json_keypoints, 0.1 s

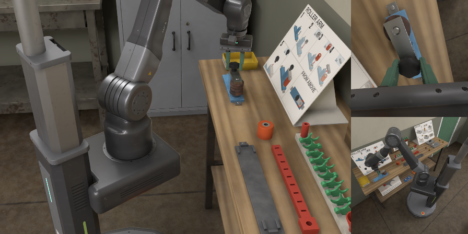R 573 88 98, 0 0 -100, -67 74 0, 36. Base. Camera -466 -988 888, 48 67 -56, 81 -59 -2
{"arm": {"points": [573.4, 88.3, 218.0, 591.8, 67.4, 97.9, 553.9, 109.3, 98.1]}, "base": [0.0, 0.0, 0.000]}

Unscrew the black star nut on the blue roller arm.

{"arm": {"points": [572.6, 88.9, 218.2, 593.1, 78.6, 98.1, 550.9, 98.7, 98.3]}, "base": [0.1, 0.1, 0.000]}
